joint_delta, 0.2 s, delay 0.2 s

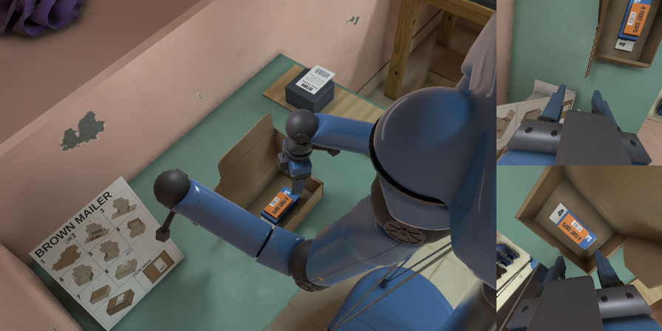R joints -31 5 101 0 -100 -18, 426 -5 149, 9 5 -99, 76 -65 4, 57. L joints 9 16 94 14 -100 -97, 560 234 194, 18 -22 -96, -98 2 -19, 52. Torso joints 814. Base. Camera 23 555 1195, 41 -41 -81, -80 -60 -10

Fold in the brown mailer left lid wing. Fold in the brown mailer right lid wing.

R562434638474472797497 L488578388499402508500 B500500500
